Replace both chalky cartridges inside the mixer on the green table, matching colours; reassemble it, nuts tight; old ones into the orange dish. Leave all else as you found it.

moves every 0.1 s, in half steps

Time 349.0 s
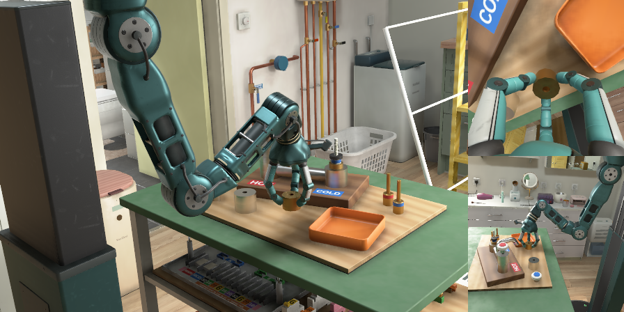C519 R525640577500600500467500406039t500472652i524514653m476514653e468613532

R466542489
R482532493
R493522496
hold
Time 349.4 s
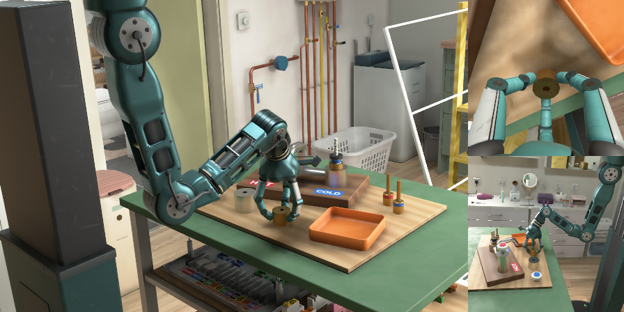C519 R520648575500600500465500406039t500472652i524514653m476514653e461615528

hold
hold
R500500500t500506498i491495497m509495497
R501502501t500499500i499500500m501500500
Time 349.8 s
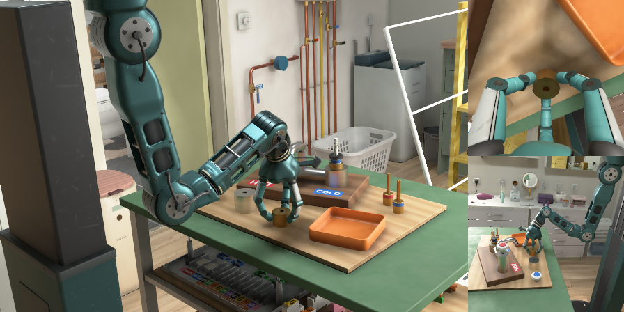C519 R520648575500600500465500406040t500472652i525514653m476514653e460615528

Ri501500500m499500500
R500498500t500499500i501501500m499501500
R500484500t500498500i502501500m498501500
R500468500t500498500i502501500m498501500
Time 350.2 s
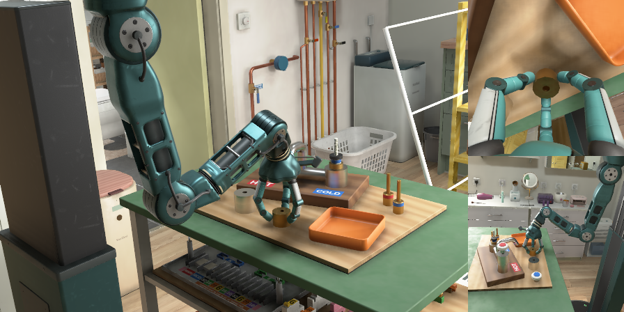C519 R520647575500600500465500406044t500469652i527515653m474515653e461615528

R500450500t500493500i506504499m493504499
R500434500t500495500
R503420503t500496500
R510410510500498500500i501501500
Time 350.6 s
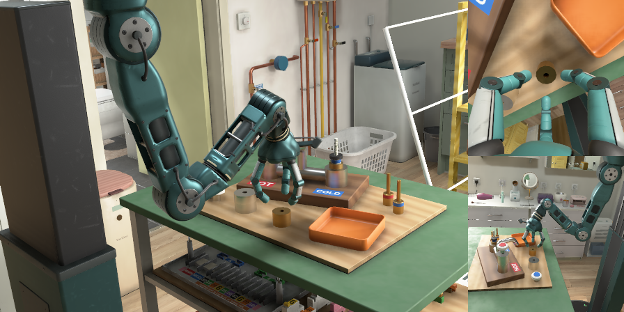C519 R520634575500600500465500406057t500463652i532519652m468518652e467614532

R529412528500496500500
R546424545500494500500
R559442560499494501500
R566456567499494501500
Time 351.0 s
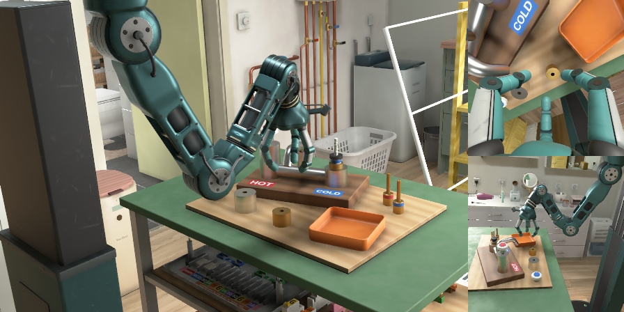C519 R529618584500600500468500405058t500463652i532519652m467519652e483607542

R572464570500494500500
R573468571501494499500
R573470571501494499500
R572472570501494499500
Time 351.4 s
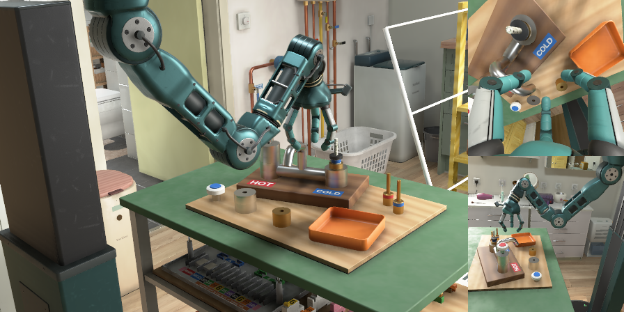C519 R544611598500600499472499404058t500463652i532519652m467519652e497595553

R572486573501492499500
R569506570501494499500
R551538550501494499500
R531564528501494499500
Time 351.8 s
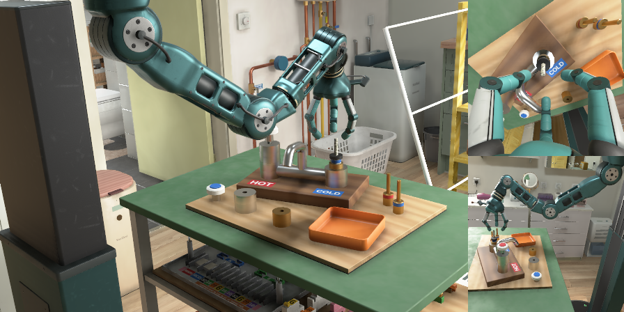C519 R557611612499600499477499403058t500463652i532519652m467519652e505583561

R511572511
R503564503503498497500
R500546500
R500530497
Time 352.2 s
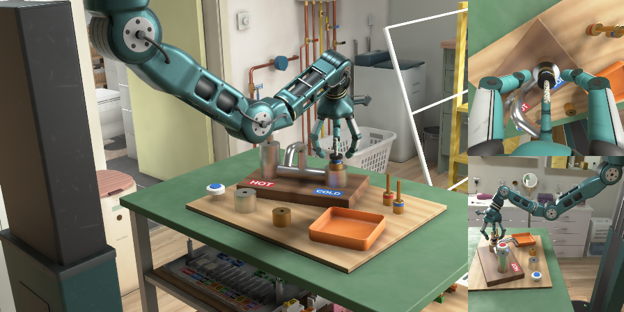C519 R559624614500600500479500402058t500463652i532519652m467519652e503585560

R501516499500500500500
hold
R500500500
hold
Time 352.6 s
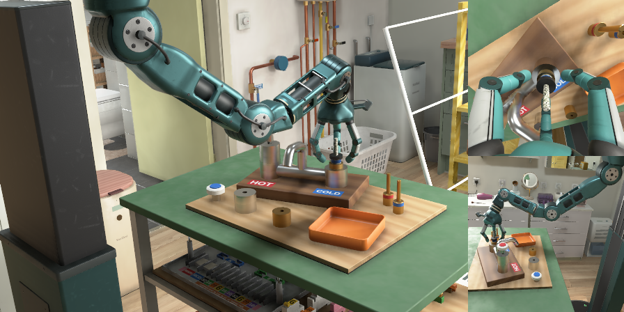C519 R559626614500600500479500402058t500463652i532519652m467519652e503586560

Rt500502500i498499500m502499500
Rt500504500i496498500m504498500
Rt500504500i496498500
Rt500504500i496498500m504498500
